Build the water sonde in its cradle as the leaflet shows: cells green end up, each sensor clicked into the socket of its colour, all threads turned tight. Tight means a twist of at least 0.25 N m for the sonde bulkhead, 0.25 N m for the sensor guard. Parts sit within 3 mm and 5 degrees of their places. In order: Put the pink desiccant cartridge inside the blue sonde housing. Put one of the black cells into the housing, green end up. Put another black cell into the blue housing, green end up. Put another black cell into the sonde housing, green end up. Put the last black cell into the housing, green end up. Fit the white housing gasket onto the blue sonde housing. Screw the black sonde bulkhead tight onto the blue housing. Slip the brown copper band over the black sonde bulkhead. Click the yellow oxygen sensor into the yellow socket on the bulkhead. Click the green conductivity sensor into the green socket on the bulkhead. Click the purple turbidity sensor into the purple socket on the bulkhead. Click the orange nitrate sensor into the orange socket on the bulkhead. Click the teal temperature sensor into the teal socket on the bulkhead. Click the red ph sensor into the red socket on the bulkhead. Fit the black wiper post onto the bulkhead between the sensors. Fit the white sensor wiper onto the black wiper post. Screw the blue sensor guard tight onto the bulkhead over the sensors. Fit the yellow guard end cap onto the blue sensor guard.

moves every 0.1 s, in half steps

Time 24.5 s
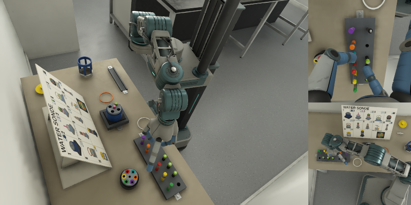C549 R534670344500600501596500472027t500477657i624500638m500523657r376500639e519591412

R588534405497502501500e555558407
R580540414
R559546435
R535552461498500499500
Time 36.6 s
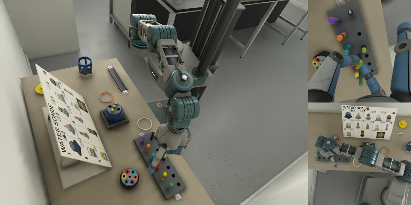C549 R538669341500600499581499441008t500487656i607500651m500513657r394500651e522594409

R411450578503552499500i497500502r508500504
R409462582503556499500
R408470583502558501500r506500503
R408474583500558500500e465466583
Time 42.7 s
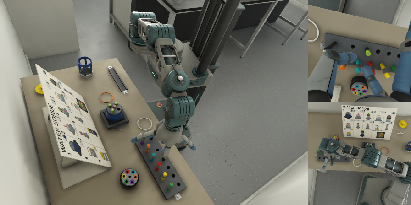C549 R540677344500600501496501400026t500478658i624500638m500522657r376500638e522597411

R523558479497498501500
R507556493497498501500
R500540500
R499518502
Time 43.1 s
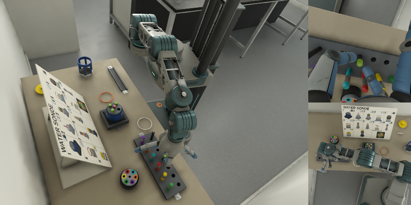C549 R544688341500600500497500400026t500478658i624500638m500522657r376500638e525603407

hold
hold
Rt500501500
Rt500505500m500496500
R498500499
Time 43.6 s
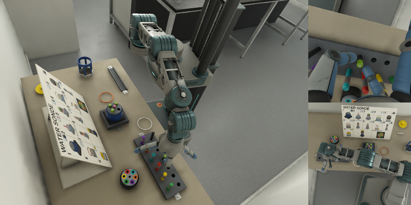C549 R544689341500600500497500400024t500479658i624500638m500522657r376500638e525603408

Rt500505500
Rt500505500m500496500
Rt500505500m500496500
Rt500505500m500496500
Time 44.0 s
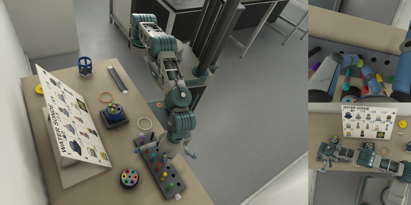C549 R543689341500600500497500400013t500485658i624500638m500517657r376500638e525603407

Rm500498500
Rt500507496i499500501m500489494r501500501
Rt500514491i496500504m500478487r503500503
Rt500518487i493500506m500471480r506500505
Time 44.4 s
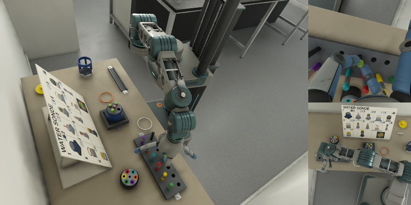C549 R543689341500600500497500400009t500488657i623500639m500516657r377500639e525603407

R500482500t500517489i493500506m500472482r507500505
R500454500t500517490i493500506m500472482r507500505
R497436505i493500505r507500505
R491432511500502500500i493500505r506500504e492468519
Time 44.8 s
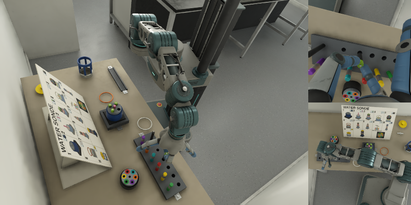C549 R543681341500600500497500400008t500488656i615500646m500515656r385500645e524598409

R470434528500504500500i494500504r506500504e481466540
R442438553500508500500i493500504r506500504e469456559
R420444572501510498500e458452575
R413452579501510498500i494500504r504500503
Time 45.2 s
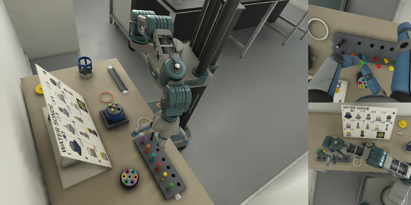C549 R532667351500600499492499400008t500488656i607500651m500515656r391500649e518590421

R411462583502510501500i493500504r505500503
R409470584502512501500
R408474586503512499500i498500501r505500503
R406478587501512498500i499500500r504500503
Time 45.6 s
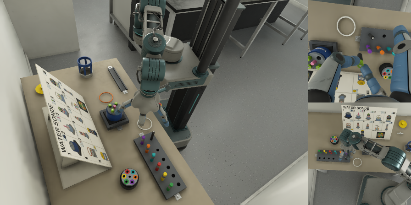C549 R512660369500600499484499401008t500488656i601500655m500515656r396500652e511579440

R407486585502512501500e477470576
R409494584502510501500i498500501m500472482r505500503e481480569
R422506573502508501500i497500501
R439520558500506500500
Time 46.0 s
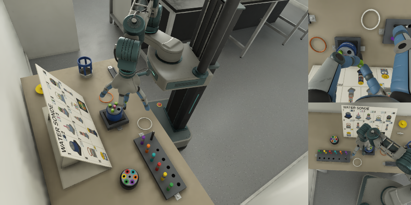C549 R493659386500600499476499403008t500488656i600500655m500515656r401500655e506574455

R461534534503504499500
R484542514
R496534502
hold
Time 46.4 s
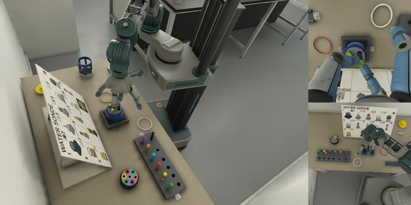C549 R488667391501600501475501403008t500488656i598500656m500515656r402500656e504575456

hold
hold
hold
R500504500
R502508501
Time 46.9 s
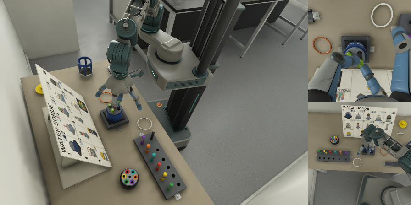C549 R488667391500600500475500403008t500488656i598500656m500515656r402500656e504575456

R502510501
R502510501
R500512500
R500512500
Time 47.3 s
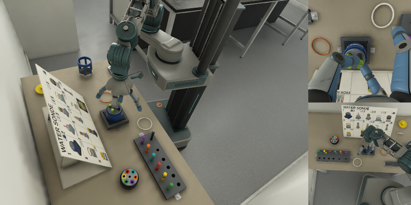C549 R488669391500600500475501403008t500488656i598500656m500515656r402500656e504576455

R500512500
R499510502
R499510502
R499512502
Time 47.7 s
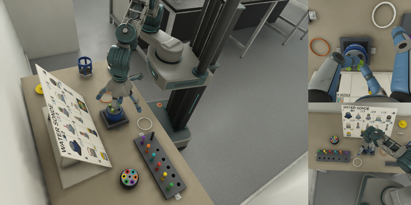C549 R488672391500600500475500403008t500488656i598500656m500515656r402500656e504577455

R501512503
R502510501
R500510500
R500512500
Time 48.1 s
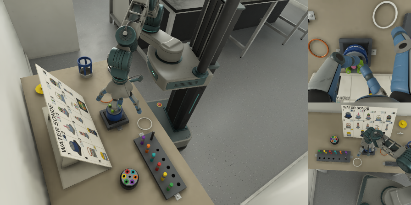C549 R488674391500600500475500403008t500488656i598500656m500515656r402500656e504577454

R499512502
R500510500
R500510500
R500510500
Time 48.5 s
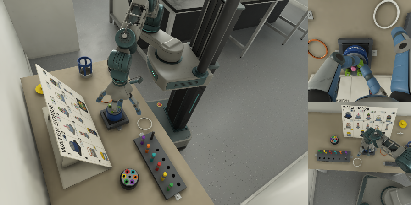C549 R488677391500600500475500403008t500488656i598500656m500515656r402500656e504578453

R499508502
hold
R500500500
hold
Rt500513493m500478486
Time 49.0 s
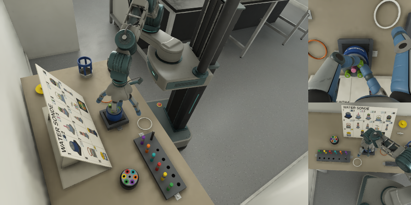C549 R488678392500600500474500403008t500488656i598500656m500515656r402500656e504579453

Rt500504498m500492496
Rt500499500m500501500
Rt500497500m500503500
R500496500t500495500m500505500e505504508
R502472501t500492500i512500493m500507500r487500493
R507446500500504500500i515500492r483500490
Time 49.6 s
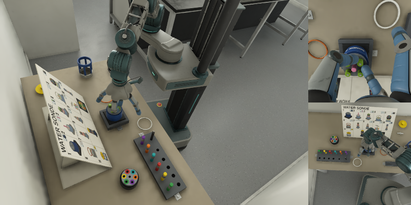C549 R488677392500600501474501403016t500484657i598500656m500519657r402500656e504579454

R531446496500510500500i519500488m500503501r480500487e513466513
R560464492500516500500t500498501i516500489r485500488e519464503
R594496487500526500500i512500491r489500491e526468486
R614528486500534500500i508500493e530478469
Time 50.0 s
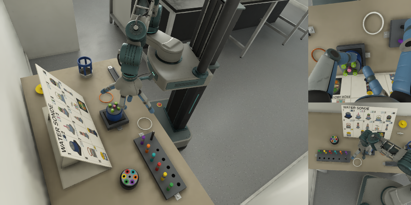C549 R501668390500600500462500407027t500477657i619500642m500523657r380500641e508571455

R610552488500534500500e530492457
R592564491500530500500i502500498e529510455
R559562493501522498500r499500499e519518460
R531552496499514497500e507514467
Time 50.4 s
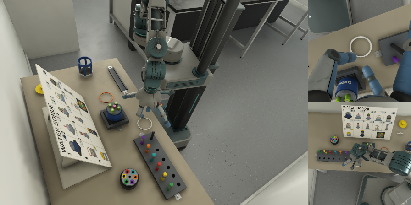C549 R520680388499600501443500418027t500477658i623500638m500523658r376500638e514572446

R511528498498508499500
hold
R500500500
hold
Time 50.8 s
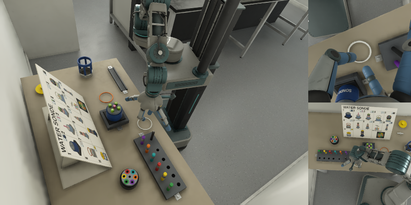C549 R522684388500600500440500420027t500477658i624500638m500523658r376500638e515573443

hold
hold
Rt500497501i499500501m500503501r502500501
Rt500480506i492500507m500520506r508500507
Rt500454506i481500514m500546506r519500514
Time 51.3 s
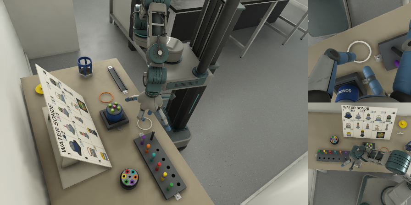C549 R522684388500600500440500420035t500473660i622500640m500526659r378500639e515573443

Rt500443501i474500517m500562501r526500517
Rt500448494i476500514m500554495r524500514
Rm500534493
hold
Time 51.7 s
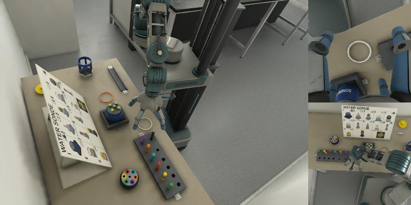C549 R522684388500600500440500420159t500410659i596500656m500588660r404500656e515573443

Ri497500501
hold
R500490500t500512500i488500500m500489499r513500500
R500474500i488500500
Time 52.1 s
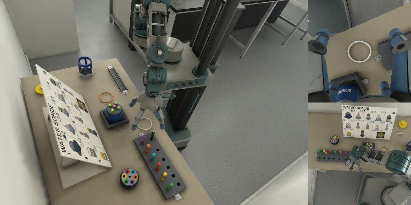C549 R522683388500600500440500420161t500409658i592500658m500591658r408500658e515573444

R499458502t500511500i489500500r511500500
R499448502t500510499i490500499m500490499r510500499
R500452500t500511500i489500500m500488500r511500500
R500466500t500511500i489500500m500488500r511500500
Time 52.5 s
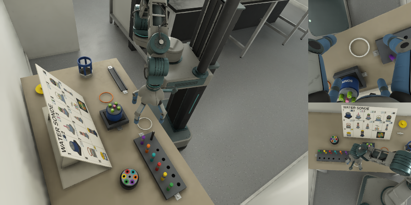C549 R521674388500600500440500420133t500425658i577500658m500577657r423500658e514568448

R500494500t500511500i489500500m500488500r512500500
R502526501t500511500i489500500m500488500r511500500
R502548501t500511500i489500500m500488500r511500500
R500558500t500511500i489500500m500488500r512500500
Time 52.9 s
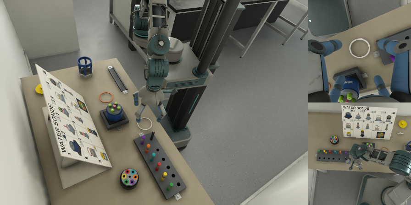C549 R522677388500600500440500420106t500438658i564500658m500563657r436500658e514570446

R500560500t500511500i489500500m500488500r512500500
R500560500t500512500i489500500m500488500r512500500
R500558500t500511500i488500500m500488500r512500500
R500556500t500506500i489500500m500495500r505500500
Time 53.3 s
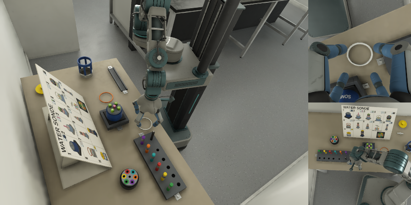C549 R522690388500600500440500420079t500452658i552500658m500549658r450500658e515575440

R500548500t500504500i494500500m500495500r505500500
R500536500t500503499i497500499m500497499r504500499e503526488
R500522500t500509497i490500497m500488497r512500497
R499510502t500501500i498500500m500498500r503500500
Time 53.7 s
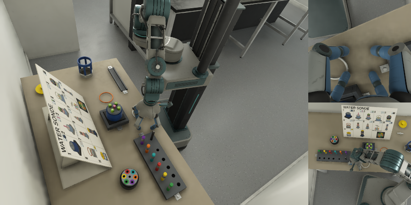C549 R521698388499600500440500420067t500458657i544500657m500543657r455500657e516580437

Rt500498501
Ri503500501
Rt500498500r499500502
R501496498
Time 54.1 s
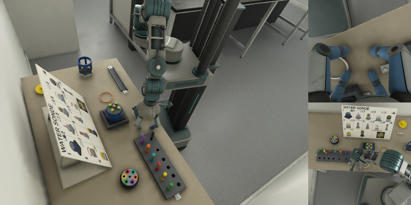C549 R521698388499600501440500420068t500456658i543500658m500543657r456500656e516580437

R501476498m500501500
R496460509499498497500
R490452527499496497500
R482456543500492500500
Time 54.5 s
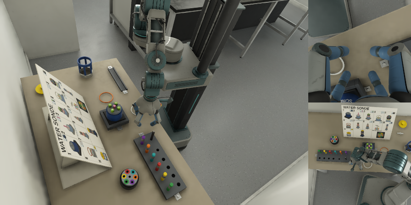C549 R521691390500600500441500419069t500456657i544500657m500544657r456500658e515575442

R475462557500490500500r500500499
R474472562500490500500e488462547
R479480551500492500500
R486490529
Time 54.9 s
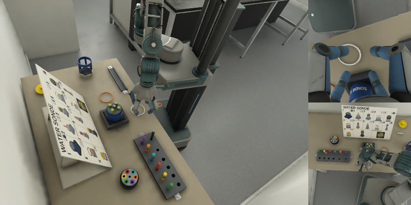C549 R515685402500600499447499415069t500456657i544500657m500544657r456500657e512567452

R494496513
hold
hold
R500470500
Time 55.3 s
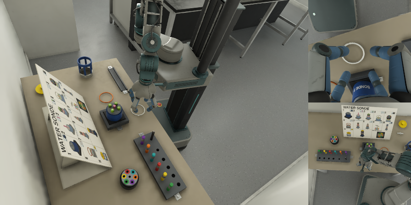C549 R515684404500600500447500415069t500456657i544500657m500544657r456500657e512566454

R500438500
R500418500
R500412500501502498500
R498410499501516498500
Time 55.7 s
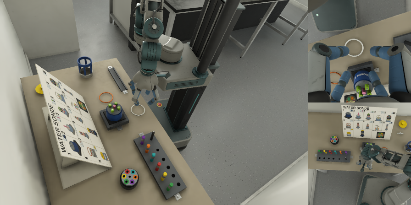C549 R515670404500600499447499415069t500456657i544500657m500544657r456500657e511560462

R499416502502532501500
R497440508502544501500
R494472513500554500500
R491522518500572500500
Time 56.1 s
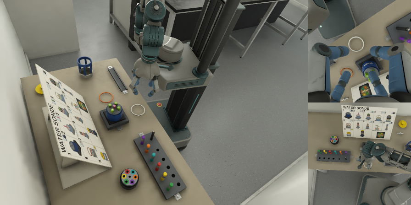C549 R514655405500600499427500431069t500456657i544500657m500544657r456500657e511557470

R491566518501586498500
R493586515501582498500
R495590511500568500500e498520458
R497590505500540500500e494522446
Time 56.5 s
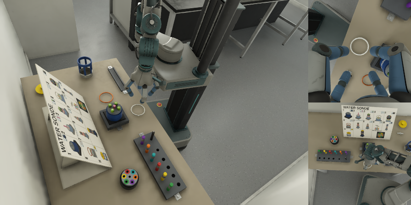C549 R512672409500600500401500489069t500456657i544500657m500544657r456500657e511560464

R497592501
R500590500
R502586501
R500574500
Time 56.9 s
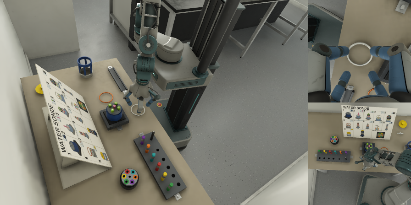C549 R512691409500600501400500495069t500456657i544500657m500544657r456500657e511568451

R500558500
R502532501
hold
R499504502
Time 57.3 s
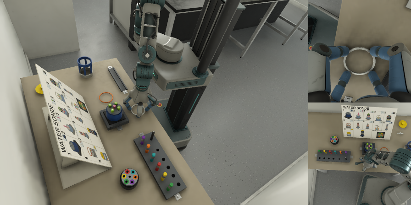C549 R512699409500600500400500494069t500456657i543500657m500544657r456500657e511572446

hold
Rt500504500m500496500r504500500
R499502502
Rt500504500m500500501
Rt500501500i496500500m500497500
Rt500504499i490500498m500492498r506500499
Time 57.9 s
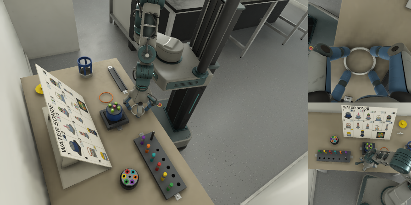C549 R512699409500600500400500494066t500458657i544500657m500543657r458500657e511572447

Ri491500498
R502502501t500505499i492500498m500491498r508500498
Rt500505499i492500498m500492498r509500498
Rt500506499i493500499m500492499r509500498
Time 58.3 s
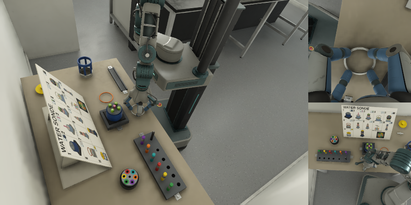C549 R512698409500600500400500494057t500462656i537500656m500538656r463500656e511572447

Ri492500498m500492498r508500498
Rt500505499i491500498m500490498r509500498
Ri489500497m500489497r510500497
Rt500506498i488500497m500488497r511500497
R499498502
R499474502
R497442501500498500500i488500496m500488496
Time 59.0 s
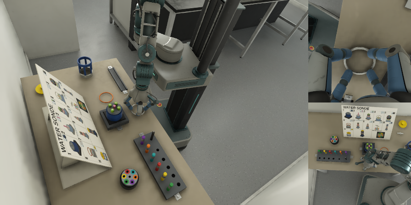C549 R512698409500600500400500494055t500464656i536500657m500537656r463500656e511570448

R492410495500490500500
R477392488500478500500
R451394473500468500500
R428410460502462501500
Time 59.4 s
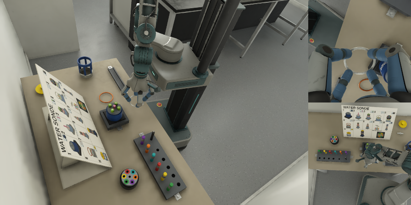C549 R507675406500600499402500480055t500464656i536500657m500537656r463500656e508561459

R410436448502460501500
R403462444502462501500
R413498453502470501500
R435526465500478500500e470532462
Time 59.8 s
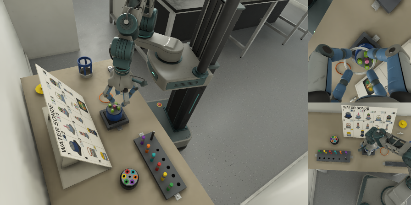C549 R488667395500600500411500455055t500464656i536500657m500537656r463500656e500562454

R465542480500486500500
R487544494499492502500
R498528499
hold
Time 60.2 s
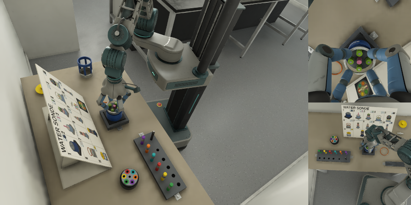C549 R483675392500600500415500448055t500464656i536500657m500537656r463500656e498567449

hold
R500500500
R500502500
R500506500
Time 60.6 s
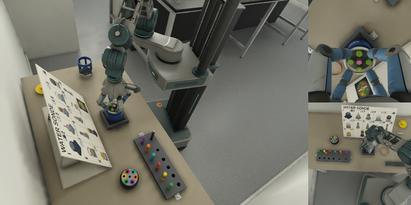C549 R483675392500600500415500448055t500464656i536500657m500537656r463500656e498567449

R500508500
R500510500
R501512503
R499512502
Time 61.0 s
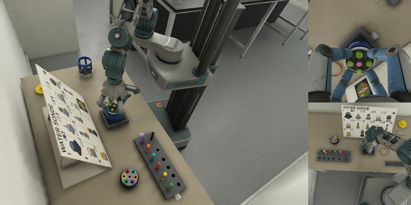C549 R483677393500600500414500448055t500464656i536500657m500537656r463500656e497568448

R500512500
R500508500
hold
hold
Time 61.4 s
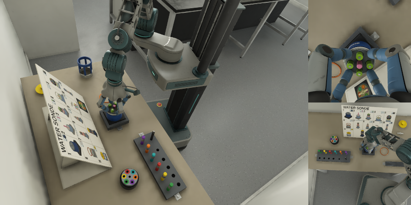C549 R483679393500600500414500448055t500464656i536500657m500537656r463500656e497569447

R500502500t500504499i491500497m500490497r509500497
Rt500494501i503500500m500502500r498500500
Rt500483501i516500501m500515501r485500501
R500496500t500479501i521500501m500520501r480500501
